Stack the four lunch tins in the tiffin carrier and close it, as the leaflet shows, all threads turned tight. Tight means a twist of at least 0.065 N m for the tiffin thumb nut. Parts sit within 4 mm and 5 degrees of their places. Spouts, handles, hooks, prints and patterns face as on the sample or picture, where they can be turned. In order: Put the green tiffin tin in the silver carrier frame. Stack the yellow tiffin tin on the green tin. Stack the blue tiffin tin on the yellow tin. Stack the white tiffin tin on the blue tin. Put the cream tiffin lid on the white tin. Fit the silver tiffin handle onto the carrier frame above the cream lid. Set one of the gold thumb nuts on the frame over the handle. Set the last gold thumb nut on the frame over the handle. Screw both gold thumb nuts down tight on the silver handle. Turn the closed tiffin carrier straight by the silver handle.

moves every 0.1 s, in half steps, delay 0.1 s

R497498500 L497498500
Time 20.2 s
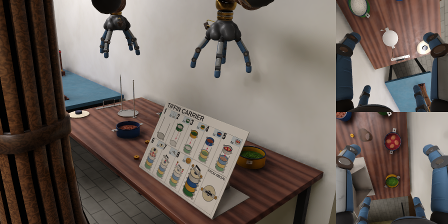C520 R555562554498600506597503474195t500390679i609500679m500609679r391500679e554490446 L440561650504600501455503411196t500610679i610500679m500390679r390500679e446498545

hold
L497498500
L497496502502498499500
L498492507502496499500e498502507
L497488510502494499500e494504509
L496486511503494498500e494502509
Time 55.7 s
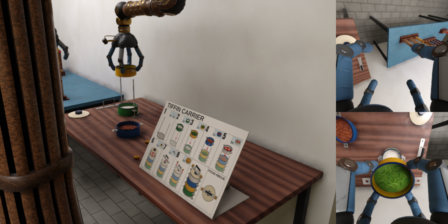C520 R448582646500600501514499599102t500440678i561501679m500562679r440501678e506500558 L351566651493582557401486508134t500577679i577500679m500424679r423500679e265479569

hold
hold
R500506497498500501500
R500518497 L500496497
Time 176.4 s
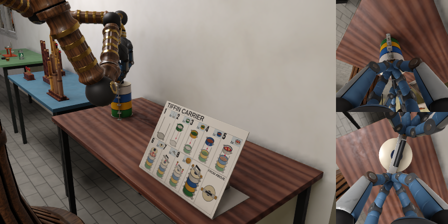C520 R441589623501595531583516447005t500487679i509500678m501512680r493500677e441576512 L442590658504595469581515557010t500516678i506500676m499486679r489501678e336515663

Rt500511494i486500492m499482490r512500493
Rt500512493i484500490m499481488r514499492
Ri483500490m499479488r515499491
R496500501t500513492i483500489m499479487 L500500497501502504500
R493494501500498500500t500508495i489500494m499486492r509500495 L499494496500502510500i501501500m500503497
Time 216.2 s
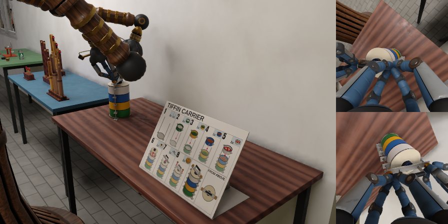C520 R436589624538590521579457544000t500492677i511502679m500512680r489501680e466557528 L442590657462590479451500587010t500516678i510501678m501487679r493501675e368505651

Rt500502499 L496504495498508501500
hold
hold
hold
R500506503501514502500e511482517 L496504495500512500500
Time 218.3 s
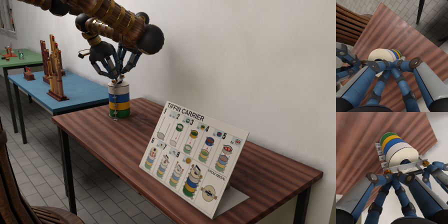C520 R436587625533590529567456560001t500490678i511501680m500511680r489500680e488530534 L442588656467590471433499574011t500516678i509501678m500487679r491501676e364506653

R503498495498402501500e577424424 L491498505499402498500e426532530
R503498497500404503500m500493496 L490500500499404498500e413536530
R504498499500408503500r507501496 L491498502499410498500e411540524
R503498497500414503500 L492500499499416498500e410542517
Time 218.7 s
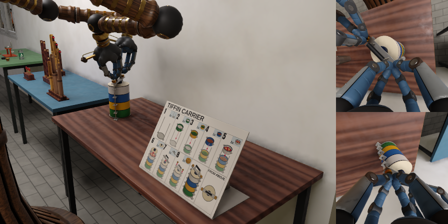C520 R436587624510590543518456588002t500490678i512500680m500511680r488500680e500517523 L442588657491590458402500520011t500516678i509501678m500487679r491501676e350511659

R504496499500420503500 L492498499499422498500
R504496499501428502500i494501497m501494496e527418488 L492500499499428498500
R506498501501434502500 L493500498499434498500
R503498503500438503500t500501499 L495500497499438498500
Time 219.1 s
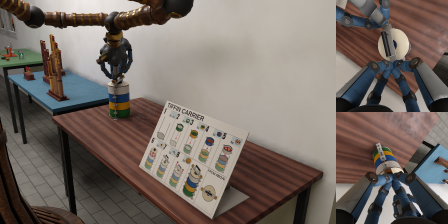C520 R436587624485590541467456584002t500490678i512501680m500512680r488500680e508500516 L441588657516590460407500463011t500516678i509501678m500487679r491501676e330520662

R503498503500444503500i494500497r506500497 L495500497499446498500e452526495
R501502502500456500500 L495504497500458500500
R501508502500470500500m500493497 L496510498500472500500
R500514500r506501497 L497516497500486500500
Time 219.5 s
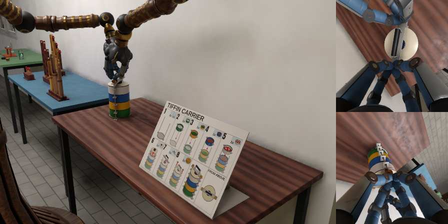C520 R436588624470590532437456565003t500489678i512500680m500512680r488500680e510488519 L441589657530590469428500431011t500516678i509501678m500487679r491501676e317527660

R499512498m500494497 L499514498500498500500
R497508497500504500500 L500508497500504500500
R496508498500514500500t500504498i489499493m500488493r512500493 L500508497500514500500
R495508497500528500500t500508495i482499489m500481488r519500488 L503506497500528500500
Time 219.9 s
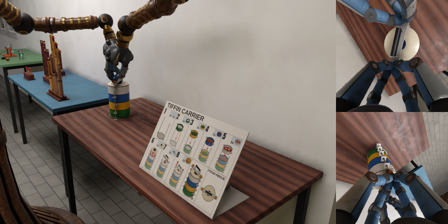C520 R436589624471590533439456566001t500491677i511501679m500512680r489501680e509490519 L441590657530590468426500432010t500516678i509501678m501487679r493501675e317528660

R495508497500540500500t500510495i480499488m500479487r520500487 L503506497500542500500
R495506497498552501500i481499489m500480488r520500488 L503506497500552500500e562472506
R496506498500560500500i481499489 L505506496498560501500
R494506499500564500500i480498489m500479488r520499488 L505506496498564501500
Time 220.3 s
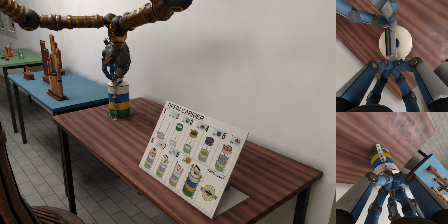C520 R436589624484590541467456584000t500492676i510502679m500511679r489501679e509499516 L441590657516590459407500463010t500516678i509501678m500487679r493501675e328522661

R496506501500564500500e478572508 L505506496500564500500
R494506502500564500500 L503506495500566500500
R494506502502566499500 L505506493500566500500e587464486
R494506502502566499500 L504506492501566502500
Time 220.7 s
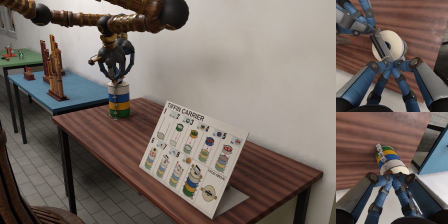C520 R436589624504590544509456589000t500492677i510501679m499511680r489501679e503513518 L442590657496590456400501510010t500517678i509501678m500487678r493502675e344515660

R495506504500566500500e460560543 L502506493501566502500
R495506504500566500500 L501506492498564501500
R495506504500566497500e456542557 L501504492498564501500
R495506504500564497500e457532558 L501504492501566502500
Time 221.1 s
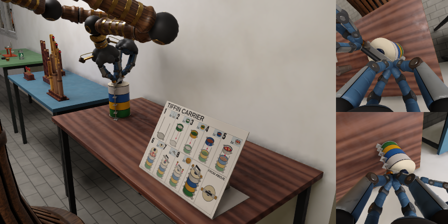C520 R436589624524590536550457575000t500492677i510501679m499511680r489501679e495524528 L442590657477590463416501554010t500517678i509501678m500487678r493502675e359509655

R498506504502562499500 L501504492501564502500
R498506504502554499500e457538538 L501504492500554500500
R500506503502540499500 L499504493500540500500m500504498
R500506503502522499500 L498504494500522500500r498497502
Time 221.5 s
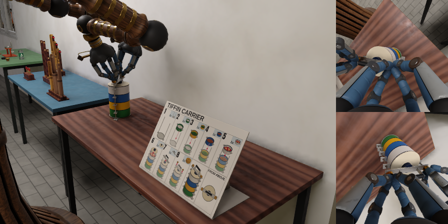C520 R436589624536590525574457552000t500492677i510501679m499511680r489501680e486531536 L442590657464590475443500582010t500517678i510501678m500487678r493502675e367506651

hold
hold
hold
R501506502500516500500e489506512 L498504494498516501500
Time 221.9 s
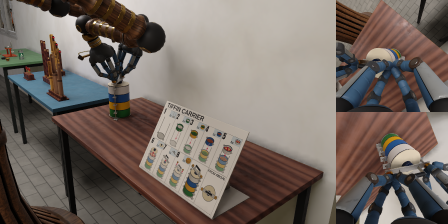C520 R436589624537590524575456549000t500492677i510501679m499511680r489501680e486532537 L442590657464590476445500584010t500517678i510501678m500487678r494502675e367506651

R500506503500530500500e485500528 L498504494498530501500
R500506503502536499500e487488537 L498504494500536500500
R500506503502534499500e488482536 L498504494500534500500
R501506502500522500500 L498504494500522500500
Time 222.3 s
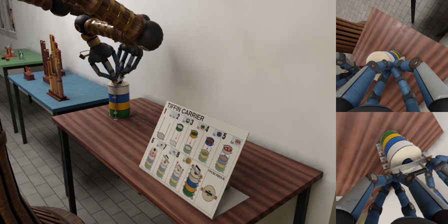C520 R436589624541590515584456531000t500492677i510502679m499511680r489501680e483530543 L442590657459590485466500594011t500517678i510501678m500487678r494502675e370505650

R501506502
hold
hold
hold
R501496502e506484508 Lt500499499
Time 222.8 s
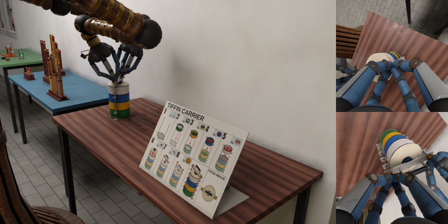C520 R436589624541590513586457528000t500492677i510501679m499511680r489501680e482530544 L442590657459590487469500595010t500517678i510501678m500487678r494502675e370504650

R501486502e511470514
R501486502502494499500t500508496i483499490m501482490r518499490e515468509
R499490498502482499500t500509495i481499488m501481488r520500488e521464501 Lr497497502
R499496496500458500500t500510494i480499487m501480487r521500487e536458481 Li496498498
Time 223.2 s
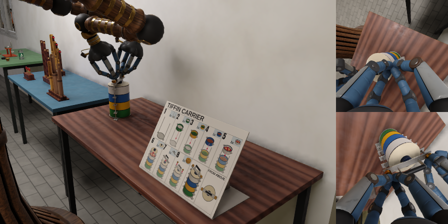C520 R436587625541590515584456531000t500491678i510501680m500510680r489500680e486523546 L442590657459590487469500595011t500517678i510501679m500487678r494502675e370504650

R501498494500432500500r521500487e549464452
R505498493500412500500
R505498493500402503500
R505498496500402503500t500508496i484499490m500484490r517500490e566424422
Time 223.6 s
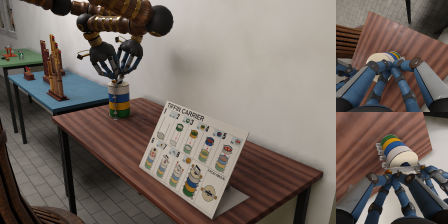C520 R436587624528590534555456571000t500491677i510501680m500510680r489500680e498512533 L442590657459590487469500595011t500517678i510501679m500487678r494502675e370504650

R503498497501406502500t500501499i494500496m500493496r507500496
R503498497501412502500t500500499i495500497m499495497r506501497e542418447
R504498499500420503500m500494496
R503498500500426503500t500501499m500494496
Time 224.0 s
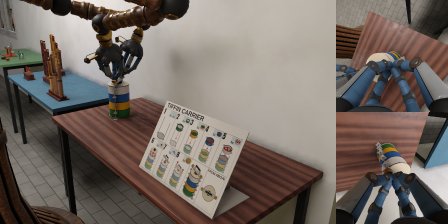C520 R436587624503590544504456590002t500490678i512501680m500511680r488500680e506499524 L442590657459590487469500595011t500517678i510501679m500487678r494502675e370504650

R501496502500434503500e511422501
R501496502498444501500
R503498503500448500500e498428525 Lt500498500
R503498503501450502500r506500496
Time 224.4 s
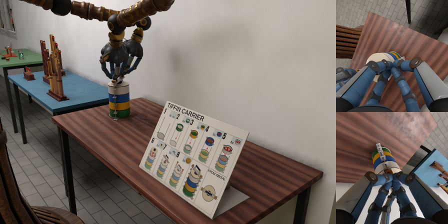C520 R436587624480590538457457579002t500489678i512501680m500512680r488500680e509478524 L442590657459590487469500595011t500517678i510501679m500487678r494502675e370504650

R501502502500458500500 Lt500498499
R498506501500468500500
R498512501m500494497
R500514500
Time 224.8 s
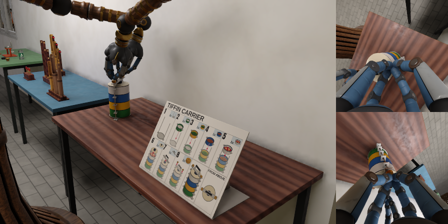C520 R436588624469590532437456564002t500489678i511500680m500511679r488500680e508474527 L442590657459590487469500595011t500517678i510501679m500487678r494502675e370504650

R497508497500502500500
R496508498500510500500t500503498i490500494m500490494r511500494
R496506498498524501500t500507496i483499490m500483490r518500490e500510500
R495506497497538500500t500510495i480499488m500480488r521500488e497508505 Le509506492
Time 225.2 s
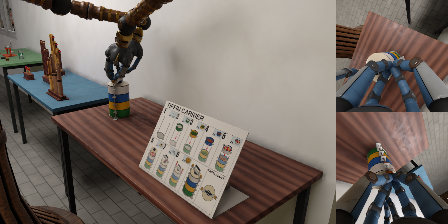C520 R436589624470590533441456567001t500491676i511502679m499511679r488501679e508475526 L442590657459590487469500595011t500517678i510501679m500487678r494502675e370504650

R493506498499548498500
R493506498500554497500
R494506499502560499500m501479488e499580486
R496506501500564500500
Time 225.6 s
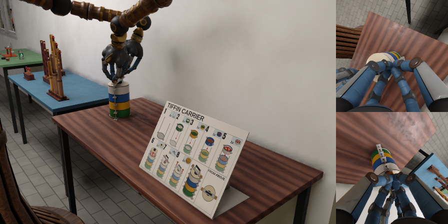C520 R436589624485590541468457584000t500492676i510502679m499511679r489501680e509485523 L442590657459590487469500595011t500517678i510501679m500487678r494502675e370505650

R494506502500564500500
R494506502502564499500i480498488r521499487e478578518
R494506502502566499500
R495506504502566499500
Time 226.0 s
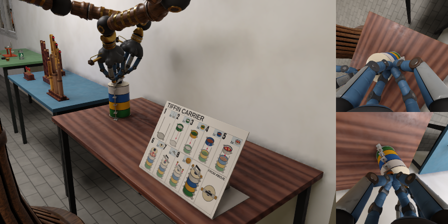C520 R436589624502590544505456590000t500492677i510501679m499511680r489501680e506497524 L442590657459590487469500595011t500517678i510501679m500487678r494502675e370505650

R495506504500566500500e463562543
R497506505500566500500
R497506505502564499500
R497506505500564497500e453556547
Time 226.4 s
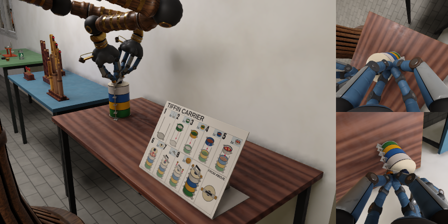C520 R436589624524590536551457575000t500492677i510501679m499510680r489500680e497513534 L442590657459590487469500595011t500517678i510501679m500487678r494502675e370505650

R497506505500558497500
R498506504502548499500
R500506503502528499500
hold
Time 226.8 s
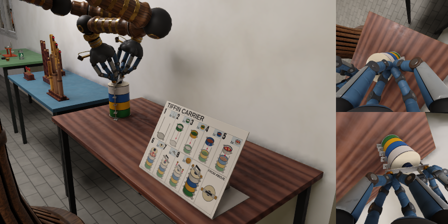C520 R436589624535590525573457553000t500492677i510501679m499510680r489500680e491520540 L442590657459590487469500595011t500517678i510501679m500487678r494502675e370504650

R501506502502504499500 L499504496498500501500
hold
hold
hold
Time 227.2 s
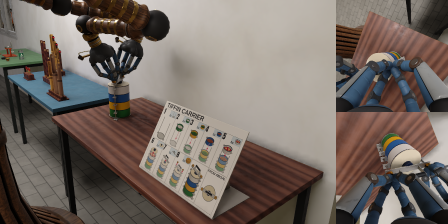C520 R436589624536590523576457549000t500492677i510501679m499510680r489500680e489522541 L442590657458590487469500595011t500517678i510501679m500487678r494502675e370504650

R501506504502516499500e490506513
R501506504502530499500
R499506506502536499500e479504531
R501506504502534499500e484488534
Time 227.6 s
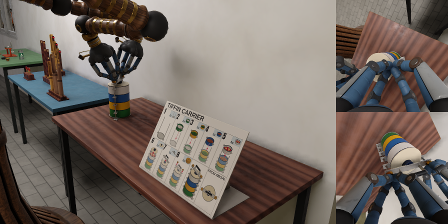C520 R436589624539590518582457538000t500492677i510501679m499510680r489500680e486522545 L442590657458590487469500595011t500517678i510501679m500487678r494502675e370505650

R501506504502522499500
hold
hold
hold
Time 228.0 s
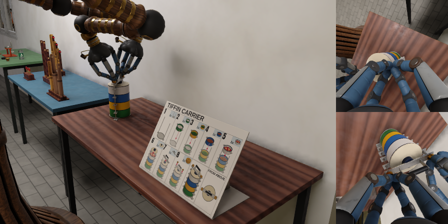C520 R436589624542590513586456528000t500492677i510501679m499510680r489500680e485521548 L442590657458590487469500595011t500517678i510501679m500487678r494502675e370505650

R501496502e505482506
R501486502500500500500e510468510
R501486502500494500500t500508496i483499490m501483490r518500490e514466507
R499490498502484499500t500509495i481499488m501481488r520500488e518464500
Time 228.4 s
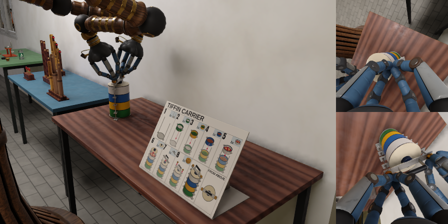C520 R436588625541590513585456529000t500491677i511501679m499510679r489500680e487516550 L442590657458590486469500595011t500517678i510501679m501487678r494502675e370505650

R501494494502458499500t500510494i480499487r521500487e533456480
R502498493500430500500i480499488m500480488e547464451
R503498495500412503500
R503498495500402503500e563440422
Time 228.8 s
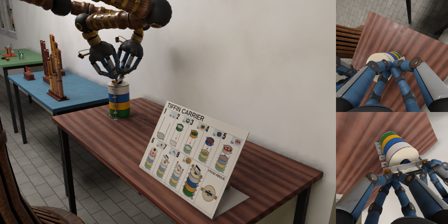C520 R436587624534590528568456559000t500491677i511501679m499510680r489500680e496507541 L442590657458590486469500595011t500517678i510501679m501487678r494502675e370505650

R505498496501400502500t500508496i483499490m501484490r517500490e560422425
R505498496501402502500t500501499i493500496m501494496r507500496
R503498497498410501500t500500499i495500497m501495497r506501497e539416447
R503498497498418501500t500500499e522412474
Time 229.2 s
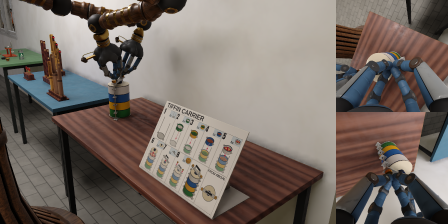C520 R436587624510590543518456588000t500491678i511501680m500511680r489500680e505495530 L442590657458590486469500595011t500517678i510501679m501487678r494502675e370505650

R503498500500426503500e512406493
R503498503500436503500
R501496502501446502500m500494496
R501498502501450502500
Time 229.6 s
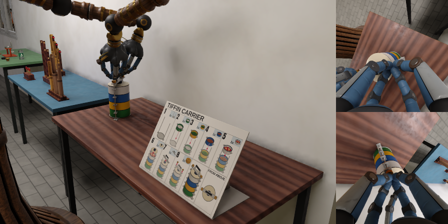C520 R436587624483590540464457583002t500489678i512500680m500511680r488500680e508472528 L442590657458590487469500595011t500517678i510501679m501487678r494502675e370505650

R501498502498454501500
R500502503498460501500m500494497e482452535
R500506503500468500500
R498512501500482500500e494502515
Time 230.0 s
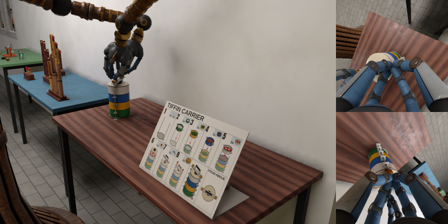C520 R436588624471590533440456567002t500489678i512501680m500511679r488500680e505462533 L442590657458590487469500595011t500517678i510501679m501487678r494502675e370505650

R499514498e498508510
R497510497500502500500e498512507 Lr496497501
R496508498500510500500t500503499i491499495m500490495r510500494e503518497
R495506497499524498500t500504499i489499494m500488494r512500493e508534488
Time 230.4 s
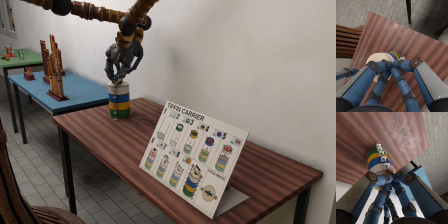C520 R436589624469590532438456565001t500491677i512502679m499512680r488501680e505463534 L442591656458590487469500595011t500517678i510501679m500487678r494502674e370505650

R493508495499536498500t500505498i487499493m500487493r513500492e512554480
R493508498500546500500m500487492r514500492e517578468 Lr497497502
R493506498500554500500t500505497i486498492m501485491r515499491e513592466 Le511500494
R494506499500560500500t500504498i487498493m501487492r514499492
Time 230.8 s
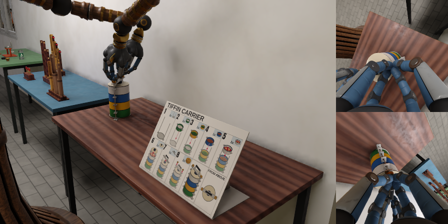C520 R436589624479590538458456580000t500492677i511502679m499511680r488501680e508476527 L442591656458590487469500595010t500517678i510501679m501487678r494502674e370504650

R493506501502562499500t500505498i486498493m501485493r515499492
R494506502502564499500t500506497i485498492m501484492r516499491e488588502
R495506504502566499500t500507497i484498491m501483491r518499490
R495506504502566499500t500508496i482499490m501482489r519499489 Lt500498499
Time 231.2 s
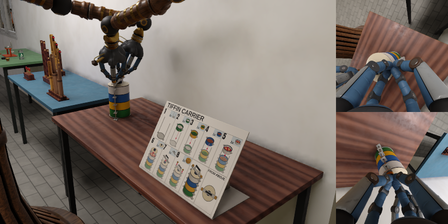C520 R436589624496590543493456590000t500492677i511501679m499511680r488501680e508489525 L442591656458590487469500595010t500517678i510501679m500487678r493502674e370504650

R495506504500566500500t500508495i481499489m501481488r520500488e470570535
R497506505500566500500t500509494i480499488m501480487r521500487
R497506505502566499500
R497506505500566497500t500508495i482499489m501482489r520500488e457558548
